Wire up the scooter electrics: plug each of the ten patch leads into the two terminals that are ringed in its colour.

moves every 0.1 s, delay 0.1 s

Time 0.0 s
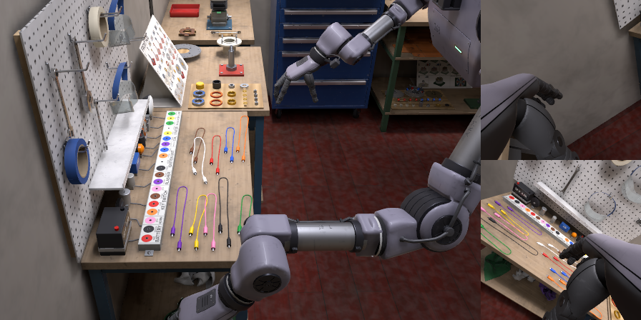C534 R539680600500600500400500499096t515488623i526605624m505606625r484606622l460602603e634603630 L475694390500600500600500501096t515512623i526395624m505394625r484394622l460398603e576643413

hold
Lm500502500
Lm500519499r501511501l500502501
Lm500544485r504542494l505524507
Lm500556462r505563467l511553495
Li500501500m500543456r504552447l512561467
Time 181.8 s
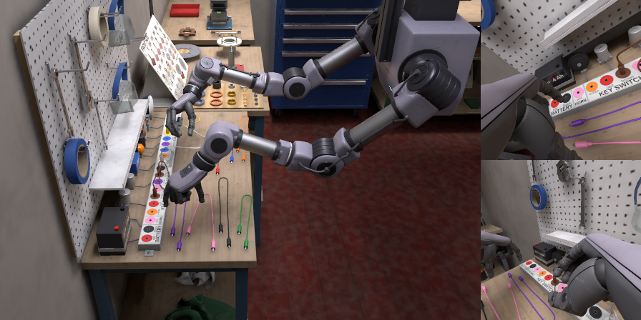C534 R449705592519571432413479455022t515528624i522566625m505565625r489540566l473538560e541683632 L453724526500600499596500527060t515504625i525403626m505456574r489460566l473462559e554696539

hold
hold
hold
hold
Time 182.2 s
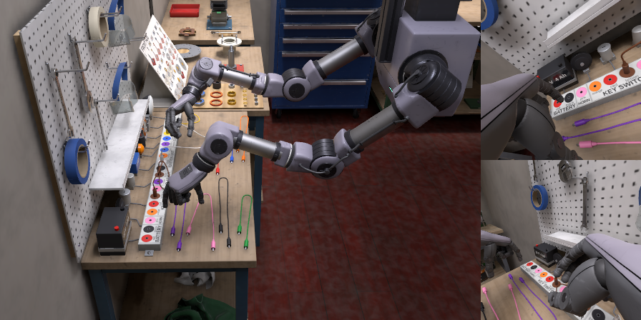C534 R449705589519570432413479455022t515528624i522566625m505565625r489540566l473538560e541683631 L453724523500600499596500527060t515504625i525403626m505456574r489460566l473462559e554696538

hold
L500517500
L500534500
L500543500
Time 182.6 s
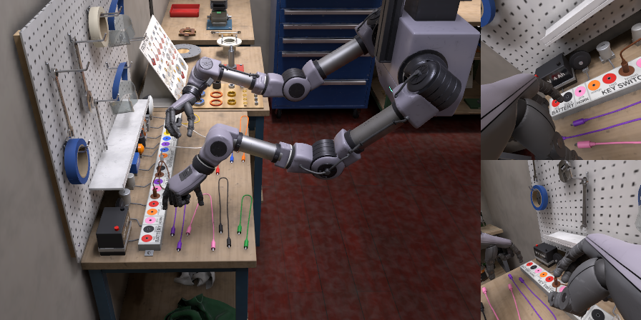C534 R449705589519570432413479455022t515528624i522566625m505565625r489540566l473538560e541683631 L453728523500600499596500527060t515504625i525403626m505456574r489460566l473462559e554696538

L500538500
L499529500
L500520500
L500513500
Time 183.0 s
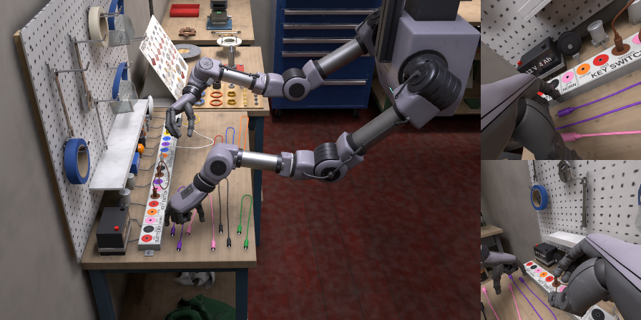C534 R449705590519570432413479455022t515528624i522566625m505565625r489540566l473538560e541683631 L453742524500600499596500527060t515504625i525403626m505456574r489460566l473462559e557699537

L501510500t500499500i500502500
L502507499t500496500i500505500
L504504499t500496500
L508501500t500496500i500504500
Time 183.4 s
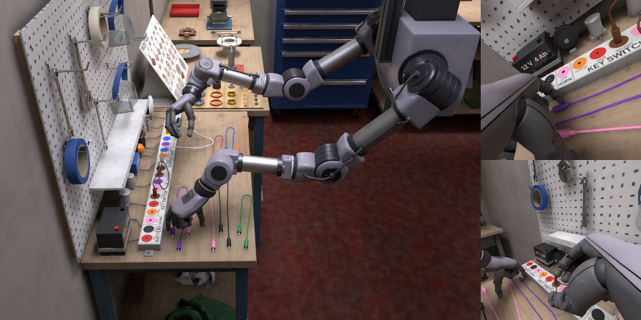C534 R449705590519570432413479455022t515528624i522566625m505565625r489540566l473538560e541683631 L453746523500600499596500527056t515502625i525406626m505456574r489460566l473462559e557699537

L512501501t500496500i500504500
L514500501t500498500
L513499500t500493500i500507500m500500498r500500498l500500499
L507497500t500499500i500501500m500500501r500500501l500500501
